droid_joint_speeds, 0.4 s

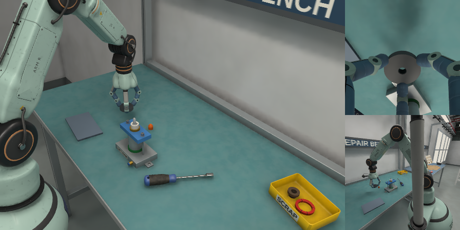R joints -20 23 106 -4 44 85, 438 160 955, 0 0 -100, 46 -89 0, 46, tips 0 -31 146, 27 15 145, -27 15 146. Torso joints 278. Base. Camera -123 -710 1591, 57 61 -55, 74 -67 3

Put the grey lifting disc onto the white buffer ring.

[0.23, -0.45, 0.21, 0.05, 0.23, -0.28, 0.78, 0.000, 0.000, 0.000, 0.000, 0.000, 0.000, 0.000, 0.000, 0.000, 0.000, 0.000, 0.000, 0.000]
